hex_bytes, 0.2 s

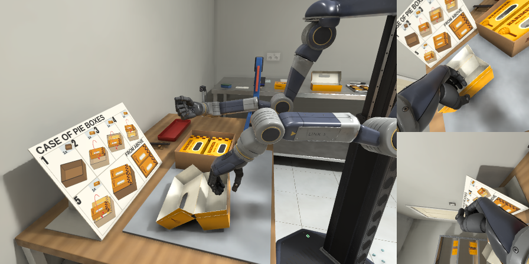R -75 246 883, -14 -49 -86, -97 23 2, 0, tips 35 65 102, 20 42 64, 6 40 64, -10 37 59, -22 37 55. L 78 421 569, 11 99 3, 94 -9 -33, 22, tips 15 -28 124, 21 -65 125, 4 -65 125, -12 -66 121, -28 -68 109. Base. Camera 514, -1 39 92, 100 2 0

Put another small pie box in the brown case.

800800800800800800FFF800800800800800800800800800800800800800800800800800800800800800DCE7FF7E680080081A80080082180080081A800800827800800800800
